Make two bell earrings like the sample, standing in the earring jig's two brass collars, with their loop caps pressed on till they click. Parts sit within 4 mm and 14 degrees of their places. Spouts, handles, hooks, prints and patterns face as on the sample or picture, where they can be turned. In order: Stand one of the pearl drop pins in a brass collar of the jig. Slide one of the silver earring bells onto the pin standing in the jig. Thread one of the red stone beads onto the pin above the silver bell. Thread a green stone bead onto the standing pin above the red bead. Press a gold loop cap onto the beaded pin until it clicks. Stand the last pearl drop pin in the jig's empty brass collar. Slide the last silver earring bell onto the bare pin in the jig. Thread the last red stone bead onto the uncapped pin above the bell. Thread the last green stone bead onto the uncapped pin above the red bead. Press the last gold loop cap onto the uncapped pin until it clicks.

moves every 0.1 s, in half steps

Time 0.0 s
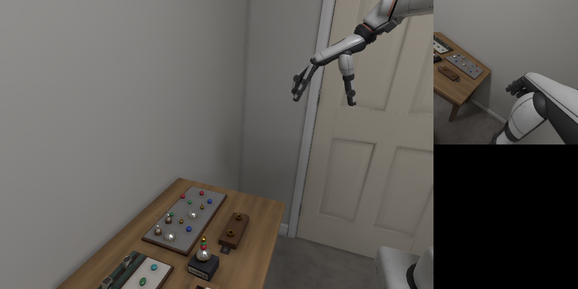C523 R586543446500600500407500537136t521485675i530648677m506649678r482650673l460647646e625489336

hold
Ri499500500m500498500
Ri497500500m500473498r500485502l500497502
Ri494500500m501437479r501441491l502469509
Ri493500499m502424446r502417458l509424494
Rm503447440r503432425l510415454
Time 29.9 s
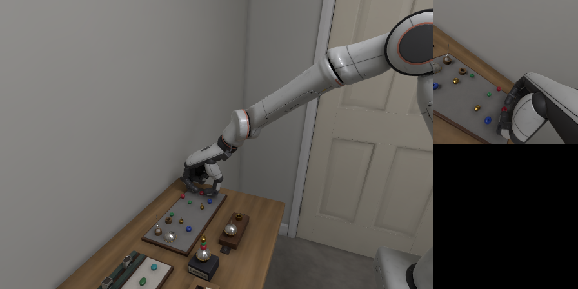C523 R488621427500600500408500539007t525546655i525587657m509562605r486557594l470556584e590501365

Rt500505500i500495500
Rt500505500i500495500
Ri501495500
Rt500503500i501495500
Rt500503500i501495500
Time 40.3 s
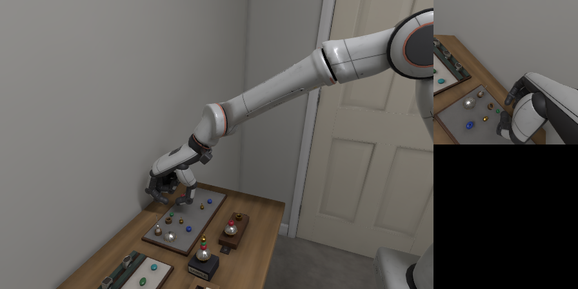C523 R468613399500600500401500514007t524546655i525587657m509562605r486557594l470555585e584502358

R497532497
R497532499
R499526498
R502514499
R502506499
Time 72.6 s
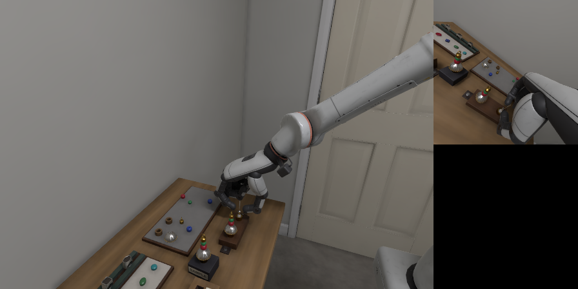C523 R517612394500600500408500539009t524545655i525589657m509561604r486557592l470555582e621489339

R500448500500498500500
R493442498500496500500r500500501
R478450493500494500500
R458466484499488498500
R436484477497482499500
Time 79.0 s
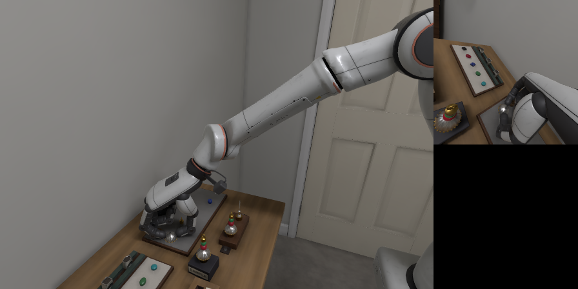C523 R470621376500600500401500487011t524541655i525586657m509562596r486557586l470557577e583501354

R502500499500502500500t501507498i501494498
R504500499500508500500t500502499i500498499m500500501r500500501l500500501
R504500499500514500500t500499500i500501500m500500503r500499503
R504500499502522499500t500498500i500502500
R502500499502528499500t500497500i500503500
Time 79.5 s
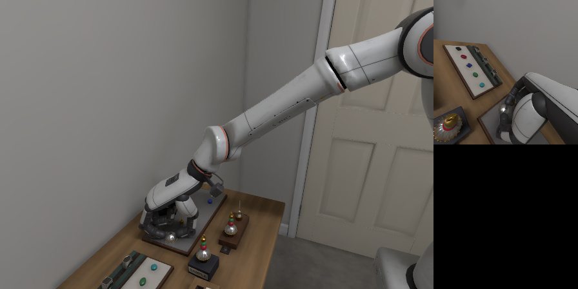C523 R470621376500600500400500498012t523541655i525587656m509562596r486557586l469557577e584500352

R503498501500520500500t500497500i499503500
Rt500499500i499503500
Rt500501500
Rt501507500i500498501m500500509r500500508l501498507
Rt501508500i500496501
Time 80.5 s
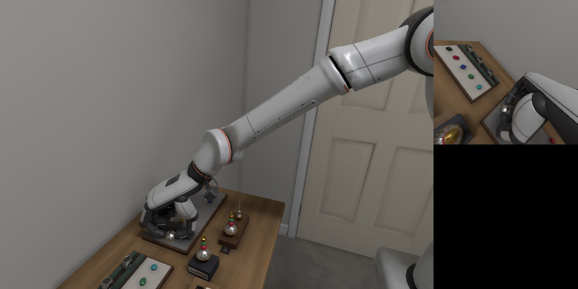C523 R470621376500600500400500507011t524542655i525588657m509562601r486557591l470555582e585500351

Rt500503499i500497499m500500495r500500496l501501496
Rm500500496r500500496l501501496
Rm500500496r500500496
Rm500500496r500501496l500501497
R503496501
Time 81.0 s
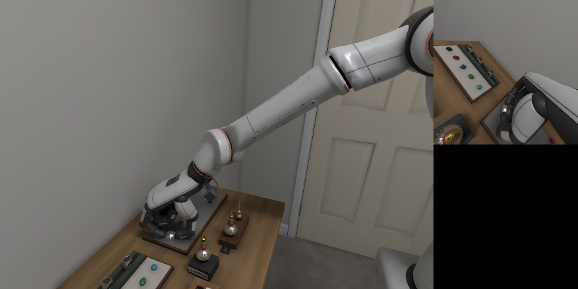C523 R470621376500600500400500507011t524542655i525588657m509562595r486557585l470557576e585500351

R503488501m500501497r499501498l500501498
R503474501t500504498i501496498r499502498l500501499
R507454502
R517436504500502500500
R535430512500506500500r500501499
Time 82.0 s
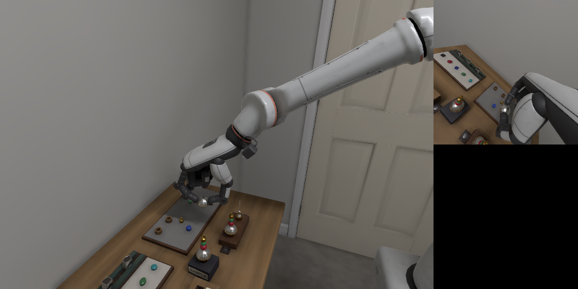C523 R495599385499600500403499525012t525542655i525588657m509564590r486561581l469559573e611490343

R602490536501522497500t500509497r499501498
R596492534501518497500m500500499
R580502530500514496500
R564512523500510496500
R537520514
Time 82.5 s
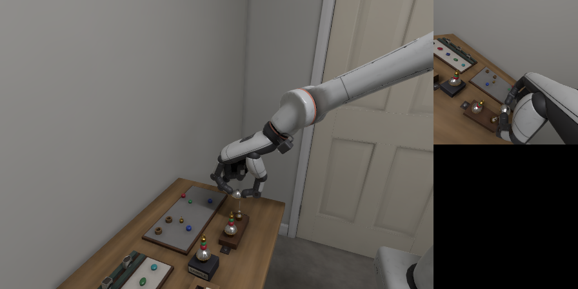C523 R516599393499600500408499538012t524542655i525588657m509564589r485561580l469559573e626489336

R517520506
R505512502t501507497i501493497l500500499
Rt501505498i501495498
Rt501504498i501496498m500500501r500500501l501500501
Rm500500502
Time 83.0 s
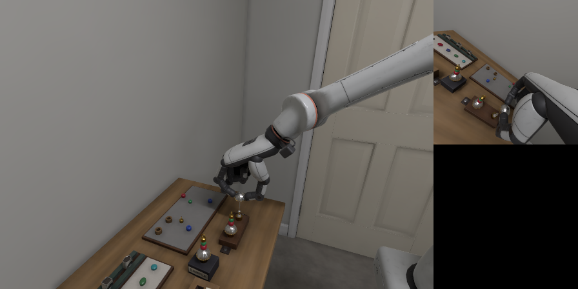C523 R517602393500600500408500538012t525542655i525588657m509564590r485561580l469559573e626489336

R501500502r500499502l501499502
R501504502500502500500m500499502
R503506501
R502508499
R502508499
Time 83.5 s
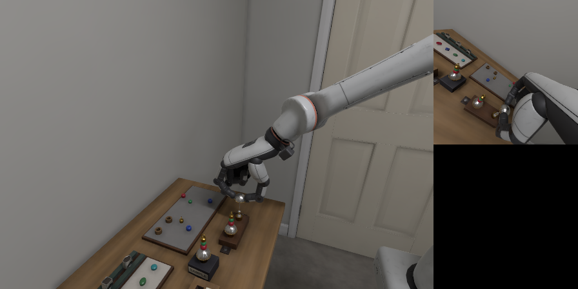C523 R517603393500600500408500539012t525542655i525588657m509563592r485560582l469558574e626489336

R502510499
R501510502
R501510502
R502508499
R502508499
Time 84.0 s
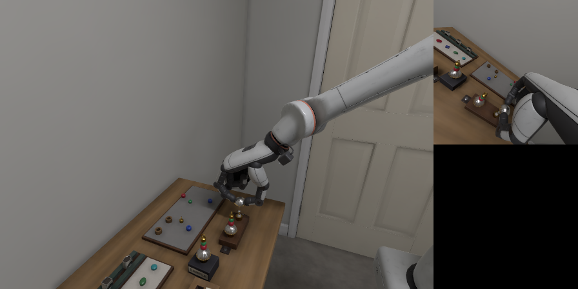C523 R517606394500600500408500539012t525542655i525588657m509563592r485560582l469558574e624489337

R502508499
R500508500
R500508500
R502510499
R502510499
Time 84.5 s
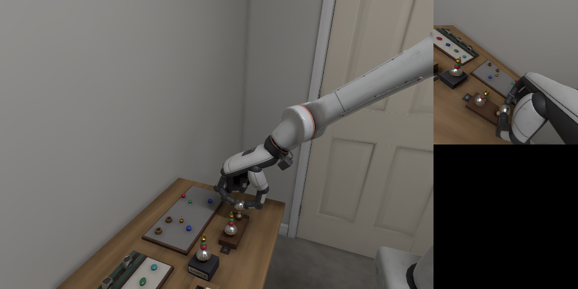C523 R517609393500600500408500539012t525542655i525588657m509563592r485560582l469558574e623489338

R501508502
R501508502
R502508499
R502508499
R502508499
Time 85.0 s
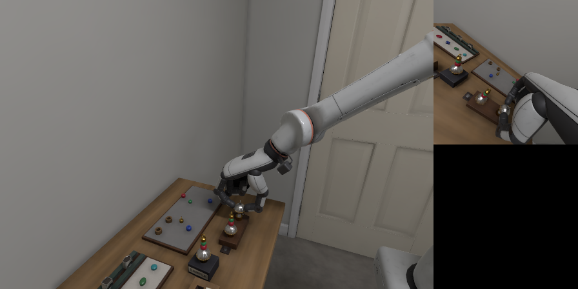C523 R517612394500600500408500539012t525542655i525588657m509563592r485560582l469558574e621489339

R500508500
R500508500
R502508499
R502508499
R502508499
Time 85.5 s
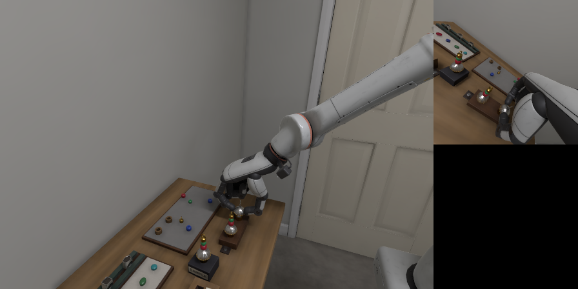C523 R517614393500600500408500539012t525542655i525588657m509563592r485560582l469558574e620489340

R502510499
R501508502
R501504502
Rt499505498l501500501
R502498499t499507498i500495498m500501499l501500500
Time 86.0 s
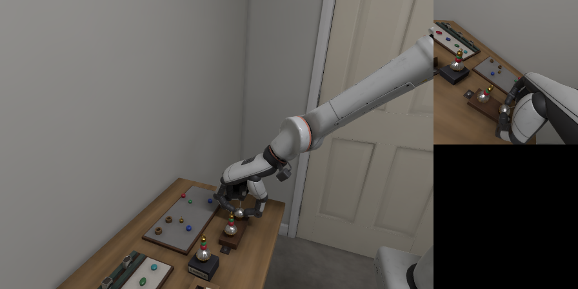C523 R517615394500600501408500539012t525542655i525588657m509563592r485560582l469558574e619489341

Rm500501498r500501499l501501499
Rt500506498r500501498
Rm500500498l500501499
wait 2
Rt500503499i500497499
Rt500501500i500499500m500500501
Rt500499500i500501500
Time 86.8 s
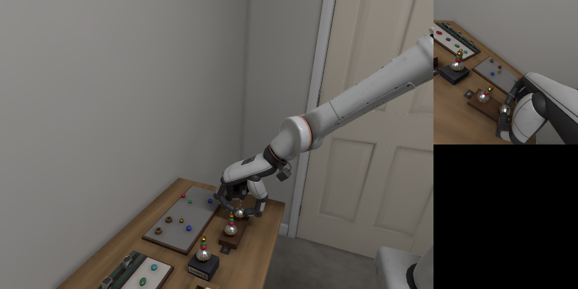C523 R517615393500600501408500539012t524542655i525588657m509564590r486561580l468559573e619489340

Rt500498500i500502500
Rt500497500i500503500
Rt500497500i499505500m500499506r500498505l500500503
Rt500499500m500498510r500499506l501497507
Rm500498510r501496507l501498505
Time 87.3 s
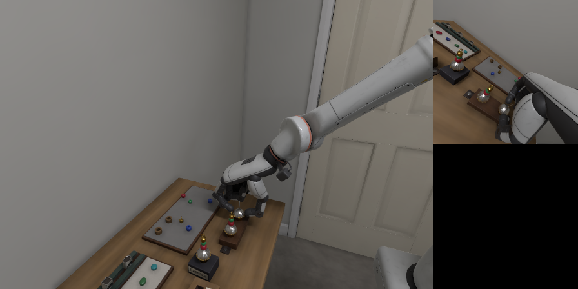C523 R517615394500600500408500539017t524539655i524594657m509562598r486559585l469557578e619489340

Rm500500508r500496506l501498507
Rm500500505r500498505l501499505
R500494500t500506500i501494500m500501504r500501505l501499505
R502480499m500500502
R501462502i501494500
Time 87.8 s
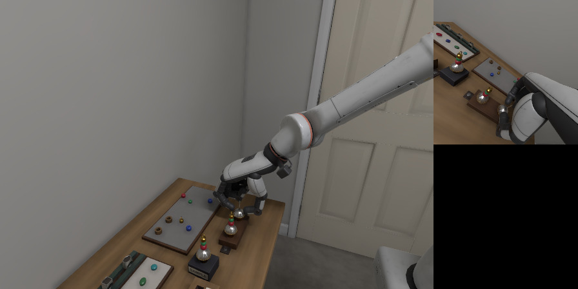C523 R517612393500600501408500539009t524544655i525589657m509562605r486557593l470556585e620489340

R501446502500498500500
R492442507
R477448517500496500500t500497499i500499499
R458466529499494498500t500499499i500497499m500500499r500500499l500500499
R439484542497490499500t500499500i500500499m499500500r500500501l501500500
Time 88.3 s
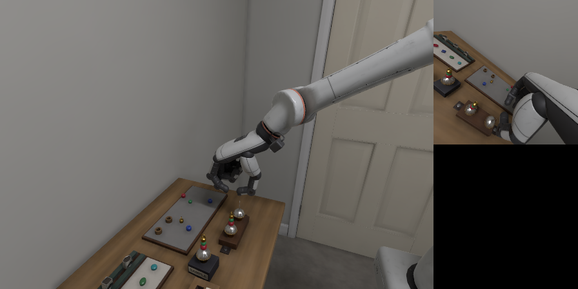C523 R510600398501600500406500535009t524543654i525586656m509561605r486557593l470556584e621489339

R426498552498486501500t500501500i500499500
R421510556501486502500t500503500i500501500m500500501
R419514557501484502500
R417514557501484502500
R420514554501486504500
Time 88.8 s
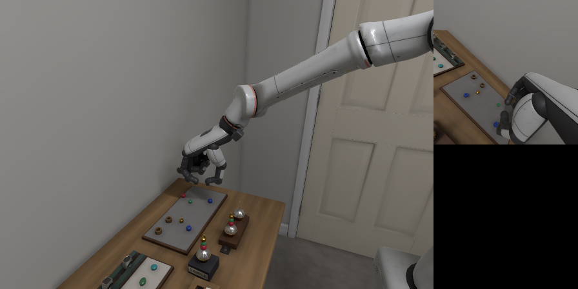C523 R487603414502600500402502521006t524546654i525587656m509561605r486557594l470556585e599495356

R426514552501488504500
R438518545501490504500
R455524532500494504500
R473528519
R490526506501500504500
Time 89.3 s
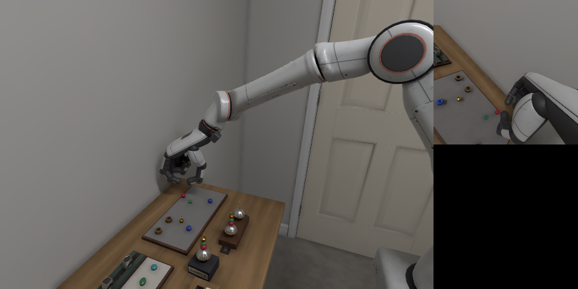C523 R474610423501600499401501514006t524546654i525587656m509561605r486557594l470556585e584505367

R498520501
hold
hold
hold
R499512498
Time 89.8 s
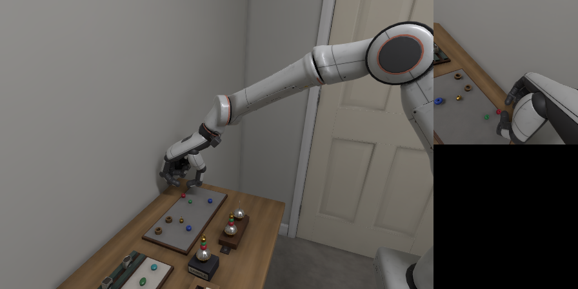C523 R474612423500600500401500514006t524546654i525587656m509561605r486557594l470556585e584506368

R497524499
R497532499500498500500
R499530498
R502524499
R502514499
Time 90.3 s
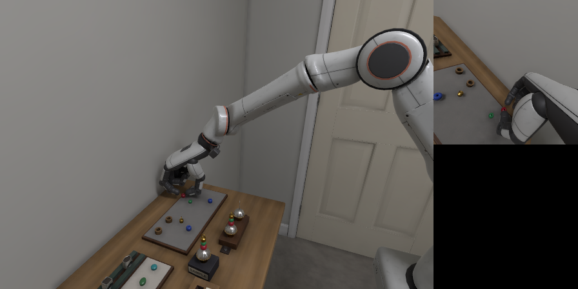C523 R473620423500600500401500513006t524546654i525587656m509561605r486557594l470556585e581508369

R502506499
hold
hold
Rt500502500i500498500
Rt500504500i500495500
Rt500504500
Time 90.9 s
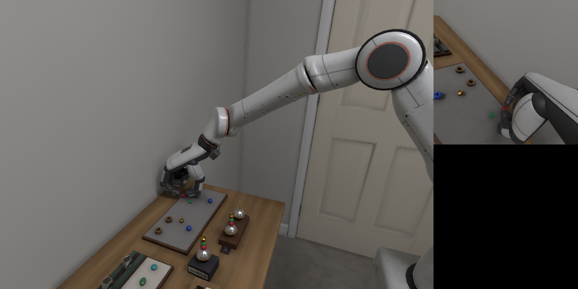C523 R473621423500600500401500513002t524549654i525584657m509561605r486557594l470556585e581508370

Rt500504500i500495500
Rt500503500i501495500
Rt500503500i501495500
Rt500499499i500499499
Rt500502498i500498498m500501498r499500497l500500498
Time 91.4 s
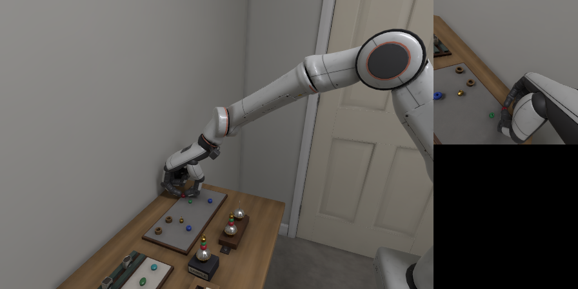C523 R473621423500600500401500513000t524551655i526580657m509561605r486557594l470556585e581508370

Ri500498498m500499495r500500496l500500496
Rt501504498i501496498m500500495r500500496
Rt500503499i500497499m500500495r500500496l501501496
Rt500502500i500498500m500500495r500500496l501501496
Rm500500496r500501497l500501497
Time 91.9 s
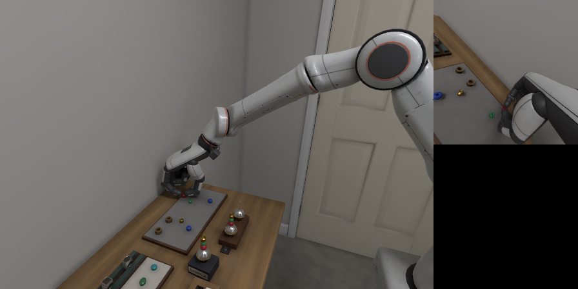C523 R473621423500600500401500513000t524551655i526580657m509561597r486557587l470557578e581508370

R502496499t500502499m500501498r499502498
R504490499
R507480495
R519468488500502500500
R535462478500506500500
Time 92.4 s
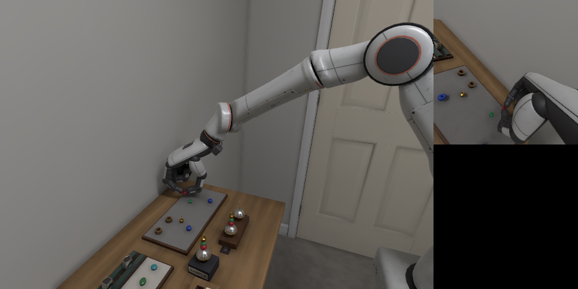C523 R476616421500600500401500514000t524551654i526580657m509562596r486558586l469557578e583506368

R553460465500508500500
R568464453500510500500t500503499i500497498
R577468449500514500500t501504499i501496498m500500499r500501499
R579470449499516498500m500500498r500501498l500501498
R583468447499516496500t501505498m500501497r500501497
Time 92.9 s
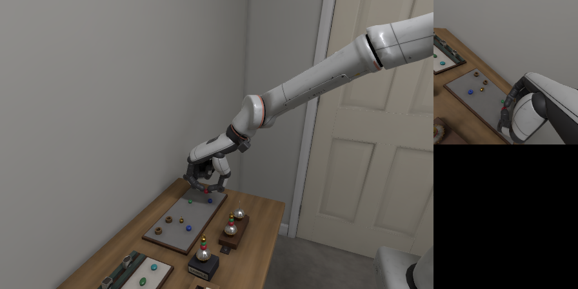C523 R495606408498600500404498527000t525551655i526580657m509562594r486559584l469558576e601494354

R579470449499514496500t500505498i501495498m500501497r500501496l500501497
R579470449499514498500m500501497l501501497
R575472450499512498500m500500497r500501497
R560480460499508496500
R548488469499506496500
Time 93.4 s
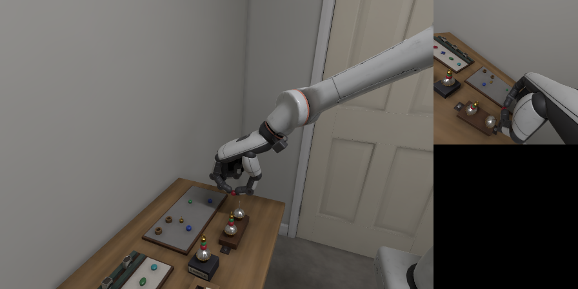C523 R514600396498600501408498538000t525551655i526580657m509563590r486560580l469559573e623489338

R531500482
R515506490499500496500
R507506495t500504498i500496498m500501499
R502502499t500503498i500497498m500500501r500500501l500500501
Rt500503499m500499504r500499503l500499502
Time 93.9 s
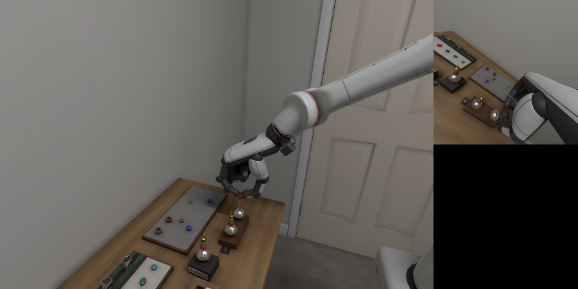C523 R517601394500600500408500539000t525551655i526580657m509563590r486560581l469559573e627489335

Rm500499505r500499504l501498503
Rm500499504l501498503
R500502500
R500504500
R502506499m500500502r500500501l501500501
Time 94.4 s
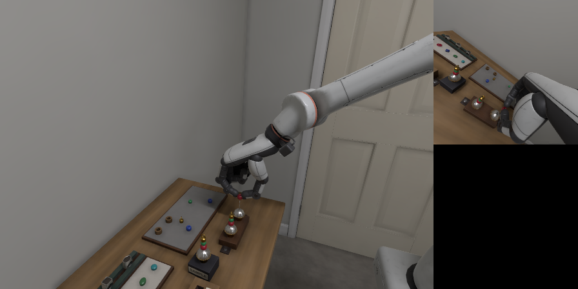C523 R517601394500600500408500539000t525551655i526580657m509562595r486559585l469557577e626489336

R503506501
R501506502
R500506500
R502506499
R502506499
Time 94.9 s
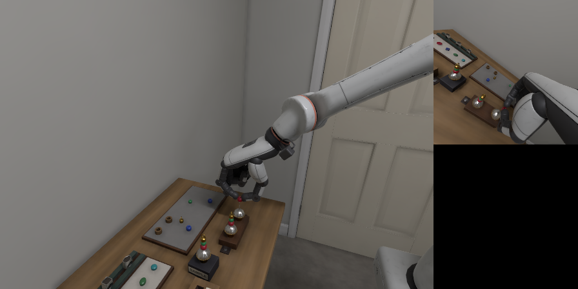C523 R517603394500600500408500539000t525551655i526580657m509562596r486559585l470557577e625489336

R500506500
R500506500
R502506499
R503508501
R503510501
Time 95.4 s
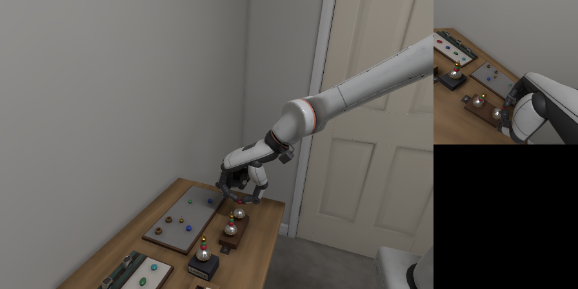C523 R517606394500600500408500539000t525551655i526580657m509562596r486559585l470557577e624489337

R502510499
R500510500
R500510500
R502510499
R502510499
